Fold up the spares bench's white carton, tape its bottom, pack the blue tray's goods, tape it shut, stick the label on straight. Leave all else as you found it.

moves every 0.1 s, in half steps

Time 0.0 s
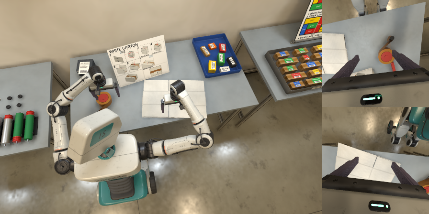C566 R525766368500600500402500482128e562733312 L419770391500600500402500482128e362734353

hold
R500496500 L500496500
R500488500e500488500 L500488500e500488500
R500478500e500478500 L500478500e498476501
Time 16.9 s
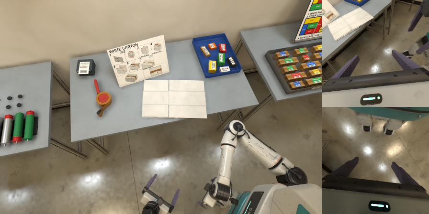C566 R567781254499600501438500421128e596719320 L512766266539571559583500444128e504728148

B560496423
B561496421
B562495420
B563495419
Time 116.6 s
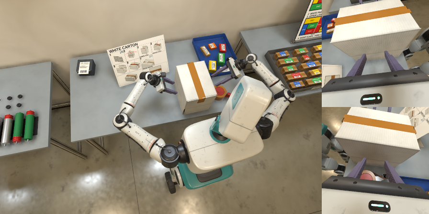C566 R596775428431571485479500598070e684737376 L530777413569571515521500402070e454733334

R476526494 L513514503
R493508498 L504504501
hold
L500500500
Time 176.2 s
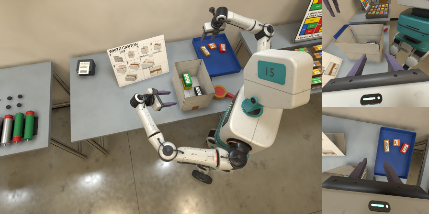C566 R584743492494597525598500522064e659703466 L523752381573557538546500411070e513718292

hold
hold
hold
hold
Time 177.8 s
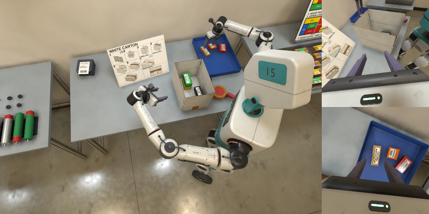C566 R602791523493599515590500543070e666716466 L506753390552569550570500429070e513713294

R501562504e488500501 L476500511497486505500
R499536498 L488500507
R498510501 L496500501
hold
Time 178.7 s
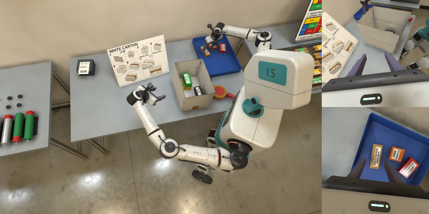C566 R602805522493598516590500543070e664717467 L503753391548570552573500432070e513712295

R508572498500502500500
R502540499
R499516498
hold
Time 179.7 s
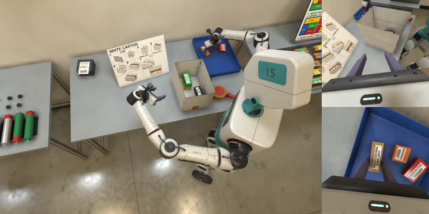C566 R603812522492598516590500543039e662718467 L503753391548570552573500432070e513712295

R502500499500500500461
hold
R500500500
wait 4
R498500501
hold
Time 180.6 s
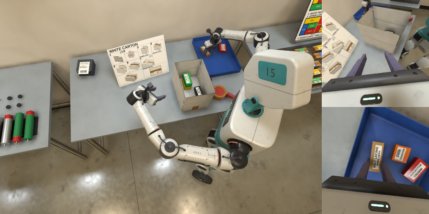C566 R603812522493598516590500543039e662718467 L503753391548570552573500432070e513712295

R498500501
hold
hold
R500464500
R499424498500496500500
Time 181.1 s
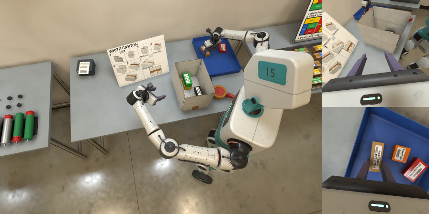C566 R602810522493598516590500543039e663718467 L503754391548570552573500432070e513712295

R493396489499486498500
R488386476497476497500
R481382460497470497500
R475382445498466499500
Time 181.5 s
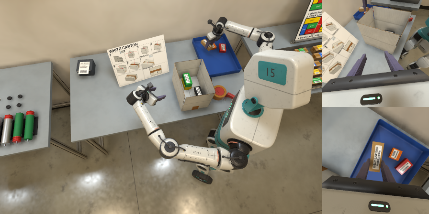C566 R600785517491599514582499557039e668716466 L503753391548570552573500432070e513712295

R470390427498464499500
R467400414497464497500
R462412403499464496500
R457424393498464499500
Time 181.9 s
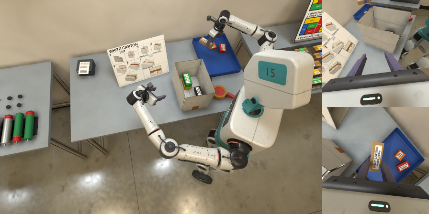C566 R592763499489599511564498577039e668713466 L503753391548570552573500432070e513712295

R455438386498464499500
R454448380498464499500
R452462376498464501500e470470504
R451474372498462501500e461462502
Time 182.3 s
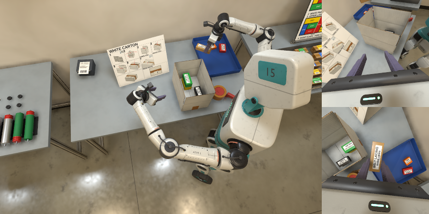C566 R584752477487599508544498590039e663708467 L503753391548570552573500432070e513712295

R451486370498462501500
R450500368498462501500
R451516370498460501500
R451530372498458501500
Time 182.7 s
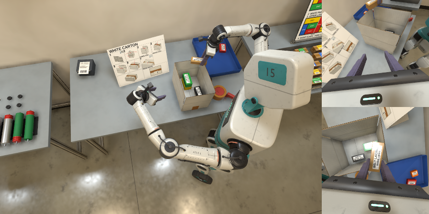C566 R572751446485599505513497599039e651701467 L503753391548571552573500432070e513712295

R455550377498458501500e429478496
R459568387499458502500e426486493
R464590402497468503500e431506496
R473608420494478502500e435522497
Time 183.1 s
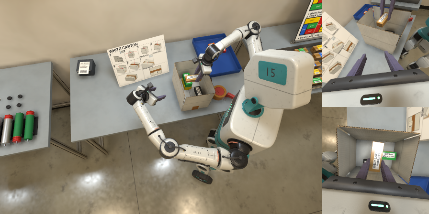C566 R563765422484599500484497599039e634698466 L503753391548571552573500432070e513712295

R481620445494488502500e448536499
R489624468495496503500e463548502
R496620485e476552504
R500610494e480548501
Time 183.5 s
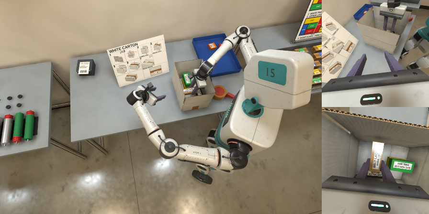C566 R560791414483599497479499598039e625707466 L503753391548571552573500432070e513712295

R501594496e484540502
R501576496
R501558498
R502544499
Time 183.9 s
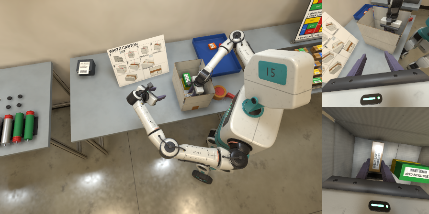C566 R560807414483599497479500598039e621715466 L503753391548570552573500432070e513712295

R500522500
R500506500
R500500500
hold
R500500500500500500537
hold
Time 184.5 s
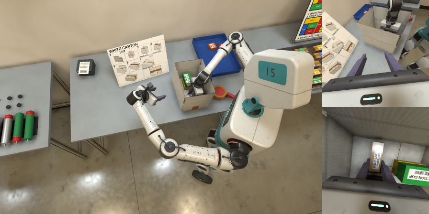C566 R560811414483598497479500598039e621717466 L503753391548570552573500432070e513712295

hold
hold
hold
hold
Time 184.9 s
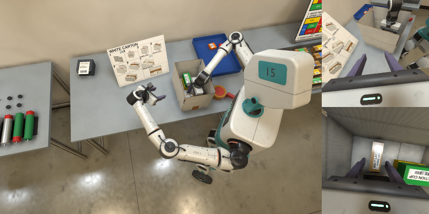C566 R560811414483598497479500598076e621717465 L503753391548570552573500432070e513712295

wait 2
R500494500
R500466500
R500432500
R500410500e516454500
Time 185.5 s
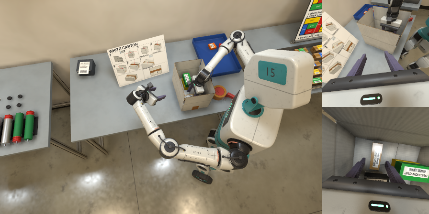C566 R560804414483598497479500598076e623714466 L503753391548570552573500432070e513712295

R500400500e518452499
R501392502499502498500e520450497
R500386508501506498500
R503384526501512498500
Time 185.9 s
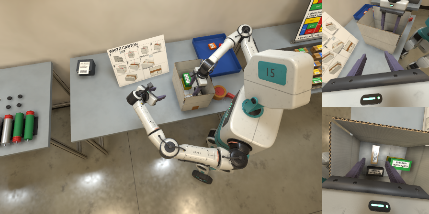C566 R560780415483598497481499598076e627703465 L503753391548570552573500432070e513713295

R510386547501514498500
R519400570503516497500
R524414589504518499500
R530432604504520499500e568498505
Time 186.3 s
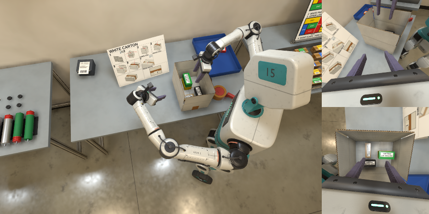C566 R564757429483599501493498600076e639698466 L503753391548570552573500432070e513713295

R535450615504520499500e568510505
R536468621504520501500e565520503
R539480624504522501500
R542492625502524499500
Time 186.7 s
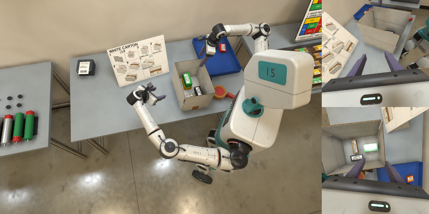C566 R572748454483598505508496600076e654702467 L503753391548570552573500432070e513712294

R544500627502524501500
R544510627504524501500
R546516624504526501500
R548522624504528501500
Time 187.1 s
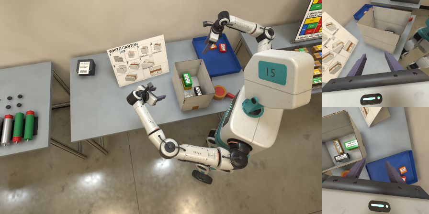C566 R582750481483598509526496596076e663709466 L503753391548570552573500432070e513712294

R548528624505530503500
R549536621505530503500
R550542619505532503500
R552548617505534503500
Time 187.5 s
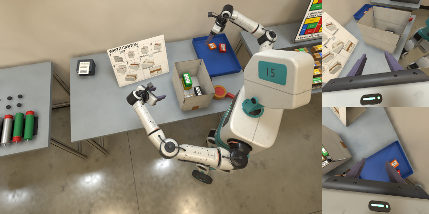C566 R592757507483597514547496588076e668713466 L503753391548570552573500432070e513712294

R553554612503536503500
R556562607503540503500
R558570602505544505500
R559580590506548507500
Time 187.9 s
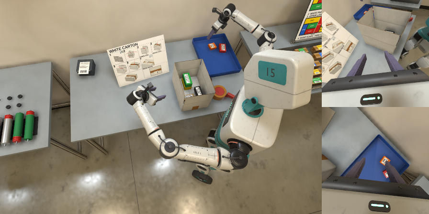C566 R604769530484597520571497571076e669716466 L503753391548570552573500432070e513712294

R562588577506552507500
R558592553505552505500
R549590530505548505500
R533580514505530503500
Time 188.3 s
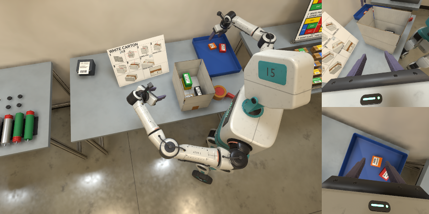C566 R616789542489596527592500539076e671719465 L503753391548570552573500432070e513712294

R516566504502512501500
R504538501
hold
hold
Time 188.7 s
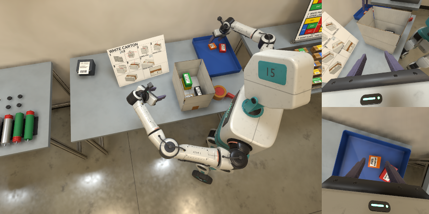C566 R618798542490595529594500534076e671720465 L503753391548570552573500432070e513712295

hold
R498508501500500500510
R498514499
R499510498
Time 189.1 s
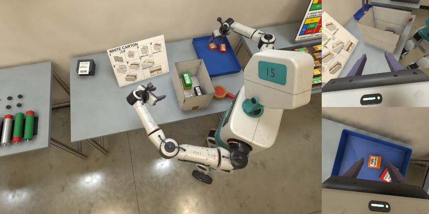C566 R618799542490595529594500534086e671720465 L503753391548570552573500432070e513712295

R500510500
R500538500
R500566500
R502560501
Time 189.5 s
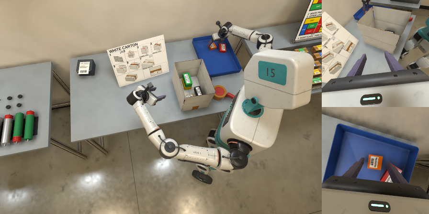C566 R618809542490595529594500534086e668721466 L503753391548571552573500432070e513712295

R500536500
R502514499
R500502500
R500500500
hold
R500500500500500500460
R500500500500500500460
R500500500500500500460
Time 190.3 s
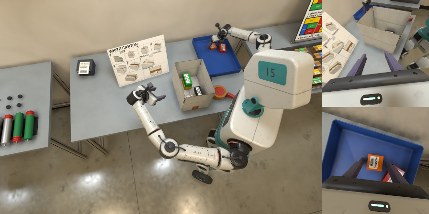C566 R618812542490595529594500534086e667722466 L503753391548570552573500432070e513712295

hold
R500500500500500500460
R500500500500500500460
R500500500500500500490
R500500500500500500490
R500500500500500500490
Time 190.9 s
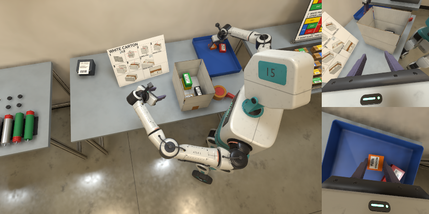C566 R618812542489595529594500534055e667722466 L503753391548570552573500432070e513712295

hold
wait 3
R499464498
R497428495
R482404480496498501500
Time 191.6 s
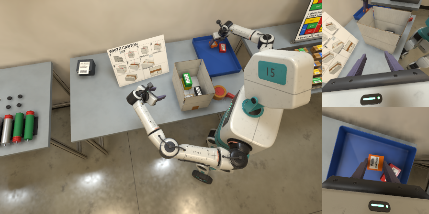C566 R617802541489595528594500534055e670720465 L503753391548570552573500432070e513712295

R467396461492496502500
R456394445492494502500
R453396434492492502500
R450402422492480500500
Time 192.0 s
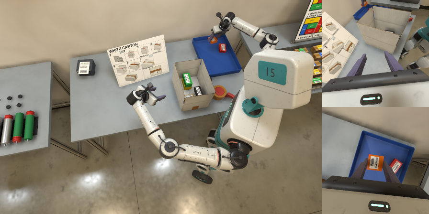C566 R608779528486596523592504540055e674719464 L503753391548570552573500432070e513712295

R446408415493468498500
R445414409495462497500
R445420403495462497500
R444428397495462497500
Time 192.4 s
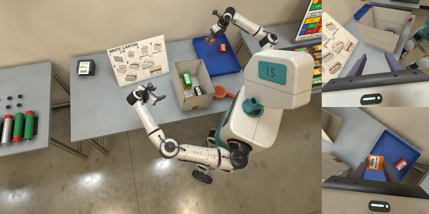C566 R596760508483597516577503563055e672717464 L503753391548570552573500432070e513712295

R443434393497462497500
R442442389498462499500e471476508
R442448385496460499500e469472506
R443456381496460499500
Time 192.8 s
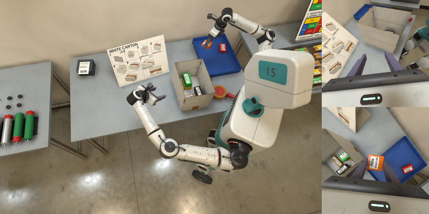C566 R584748484480598509556503583055e666712466 L503754391548571552573500432070e513712295

R443464379498462501500
R442472377499462502500
R442482375499460502500
R441492373499460502500e445468502
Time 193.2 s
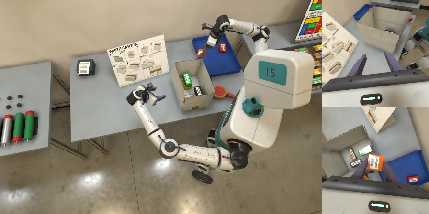C566 R571743457478597504530503595055e656707468 L503753391548571552573500432070e513712295

R443504372499458502500
R448518375499458504500
R451534377502456506500
R455554386502454508500
